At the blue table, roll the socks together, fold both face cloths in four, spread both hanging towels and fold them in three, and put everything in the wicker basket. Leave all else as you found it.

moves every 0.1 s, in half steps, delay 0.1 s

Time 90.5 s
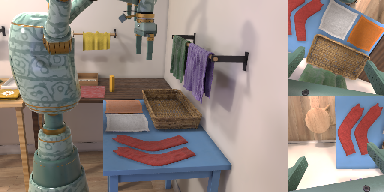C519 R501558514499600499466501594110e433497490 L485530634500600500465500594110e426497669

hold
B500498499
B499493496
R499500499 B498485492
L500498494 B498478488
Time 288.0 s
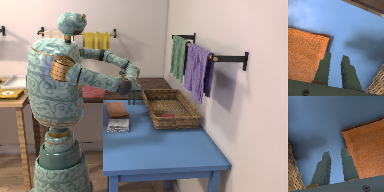C519 R486666666500600499404500473020e476613594 L473666715499600500596501527020e422605766

R507488483505504482507 L499496496500484500505
R512478468506504476500 L496492490500482500500
R517470456506504476503 L495490486500482500503
R520462445506504476500 L494492484500482500500
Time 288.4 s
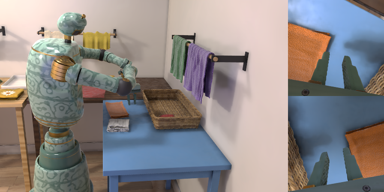C519 R487663661513599503404514475030e478611585 L472665714499600500593501537028e423604766

R519460437504504478503 L494492484500482500500
R521456430504504478500 L494492481500482500500
R523454429504504478504e497482425 L496494480500482500500
R524454431504504478500e492486427 L494498476500478500500
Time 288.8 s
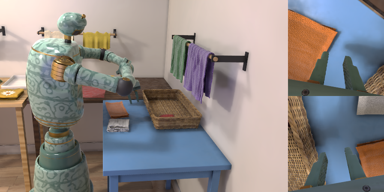C519 R492654648530595506407530479037e478606570 L471664710499600500587500549028e425603764

R522458435504504478503 L495498473501472499503
R522464440506504476500 L493498468501468499500
R522470449504504475500 L494500463501468499500
R521474457503504473500 L494502457501468499500
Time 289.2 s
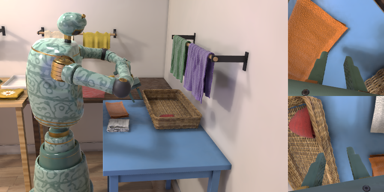C519 R497646635546588509413547483040e475604556 L470664704500600501575499566031e429603762

R520476466503502473503 L494500454501470499500
R522478467505502472500 L496500450501468499500
R525478467505502469500 L495502446503468500500
R527480468505500469500 L495502443501468499500
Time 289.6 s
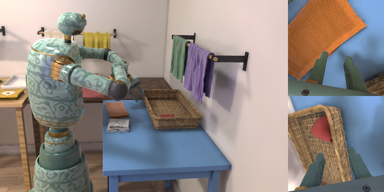C519 R502641627563577511424564486043e472605548 L470664694501600503558497581031e437602755

R529480469505500469500 L495500443501468499500
R529478472505502469500 L493502444501468499500
R529480472505502469504 L495502443501468499500
R530480473505500469500 L495502446500468500500
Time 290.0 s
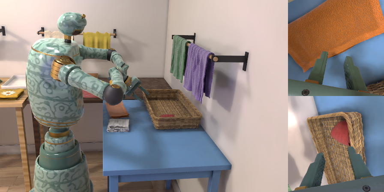C519 R508637621578561513440579489043e467608540 L469665682501600505538495593031e446600746

R530480473505500472500 L495502449500470500500
R528478475506500471500 L496502450501470499500
R528480478505500469500 L496504453501468499500
R527480479505502469500 L495504459501468499500
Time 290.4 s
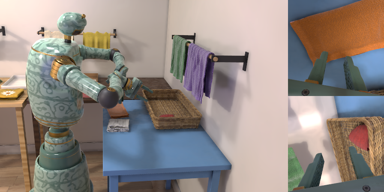C519 R514633616588545515456589492047e464609535 L468665673500600506519494598031e451599738

R527482479505502469504 L495504467501470499500
R525482483505502469500 L496508471501474499500
R524482484506500471500 L496514471501480501500
R519484486506500471500 L496520471501482501500
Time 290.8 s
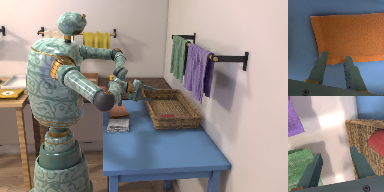C519 R520629612597521515479598496051e459611531 L468667664500600507495493600031e455598729

R518484487505502469500e493508495 L496524474503482500500
R513486491505502469500e497510500 L497526479501482499500
R512486492505500469504e497510500 L497526481501482499500
R507488493505500469500 L498520486503482500500
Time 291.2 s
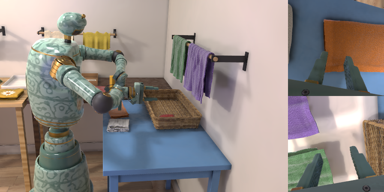C519 R524626609599499515501600500051e458614531 L467672659498600509482491598031e457601723

R503490495505502472500 L496512490501484501500
R499494499503500482500 L498506494500490500500
R499496501
hold
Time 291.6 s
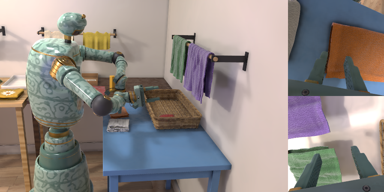C519 R525625609597483515517599502055e458616531 L467675657497599510473490596031e458602721

hold
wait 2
L499508501
L499516501e497520500
L499528501500498500500
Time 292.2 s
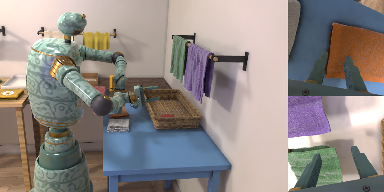C519 R525625609597483515517599502055e458616531 L467675657497600509473490596031e458602721

L499532499
L499530499500498500500
L497522500
L499512501
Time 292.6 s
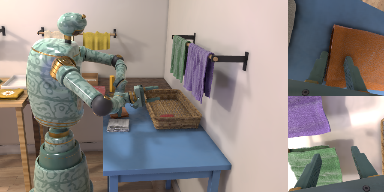C519 R525625609597483515517599502055e458616531 L467682657497599510472490595031e457607720

L500504500500500500503
L500500500500500500503
hold
L499500501
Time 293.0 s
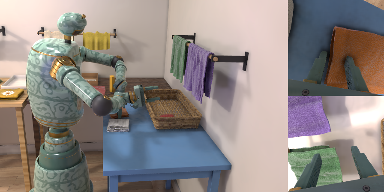C519 R525625609597483515517599502055e458616531 L467683657497599510472490595034e457608720

hold
L497500500500500500497
hold
L500500500
hold
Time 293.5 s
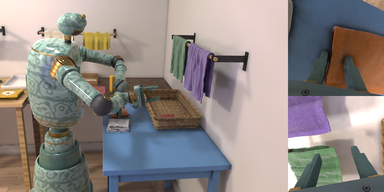C519 R525625609597483515517599502055e458616531 L466683657497599510472490595031e457608720

L500502500
hold
L500502500499500499503
L500504500
L499504501500500500494
L498502504500500500494
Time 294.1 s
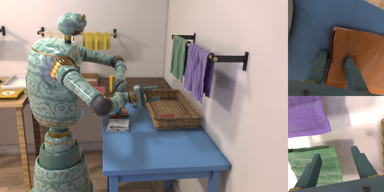C519 R525625609597483515517599502055e458616531 L467683657497600509471490595034e457608720

L497502505500500500495
L497504505
L495504507500500500490
L497504508
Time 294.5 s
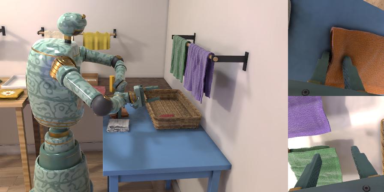C519 R525625609597483515517599502055e458616531 L466683658497599510472490595026e457608721

L497502508499500501490
L497504505499500501494
L497504505500500500494
L497504505
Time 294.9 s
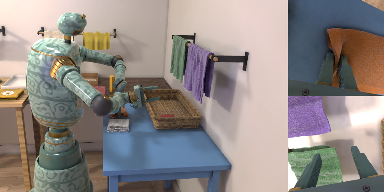C519 R525625609597483515517599502055e458616531 L466683659497600509471490595011e456608722

L498504507
L497504508
hold
L497504505
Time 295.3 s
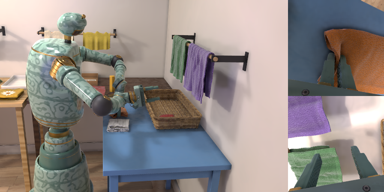C519 R525625608597483515517599502055e458616531 L466683660497600509471490595008e456608723

hold
hold
hold
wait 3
L498492504496500498500
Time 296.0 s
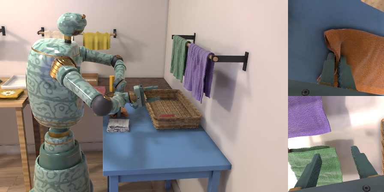C519 R525625609597483515517599502055e458616531 L465683660497600509471490595008e456608724

L497484508490500498500
L496472514489502496500
L493462517489502496500
L493456519489502496500
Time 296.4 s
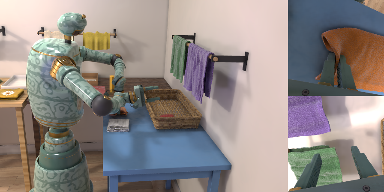C519 R525625609597483515517599502055e458616531 L465679663499600503472497596007e454607729

L491460524487502498500
L491466526483500496500
L493468528482500495500
L491470532481500493500
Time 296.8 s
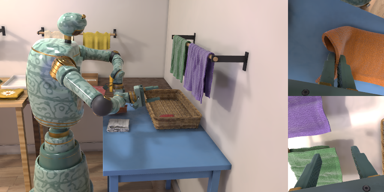C519 R525625609597483515517599502055e458616531 L463671667502600492473508596007e449603740

L489472536479500494500
L488474540479500494500
L487476543479500494500
L487482543479500494500
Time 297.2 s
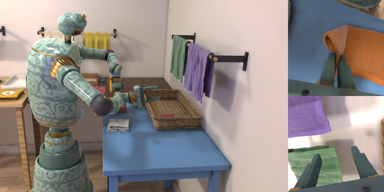C519 R525625609597483515517599502055e458616531 L461665675507597478473523594007e438603754

L487490543479500494500
L487496543478500496500
L487502543476500494500
L487506543476500494500
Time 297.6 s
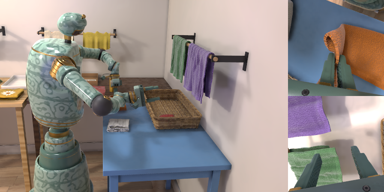C519 R525625609597483515517599502055e458616531 L458664686511591461475541588007e416604769

L487510543475500493500
L487512543475500493500
L487514543476500494500
L489518542479500494500
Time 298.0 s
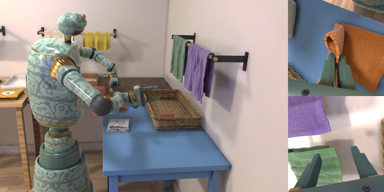C519 R525625609597483515517599502055e458616531 L456666694515583447477555580007e402604774

L491520538485500495500
L491524538486500496500
L489526536486500496500
L491528532486500496500
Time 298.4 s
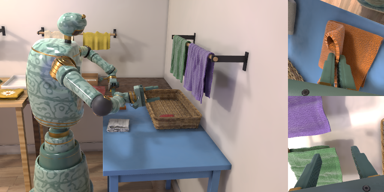C519 R525625609597483515517599502055e458616531 L454670702518576437479565573007e391602777

L491528529488500495500
L493528528490500495500
L493526525495500497500
L493524519496500498500
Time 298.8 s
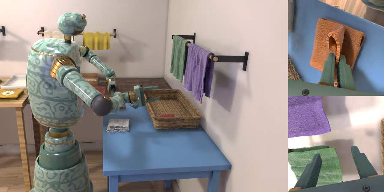C519 R525625609597483515517599502055e458616531 L452677709520570431481572567007e386602777

L496518514496500498500
L498510507
hold
hold
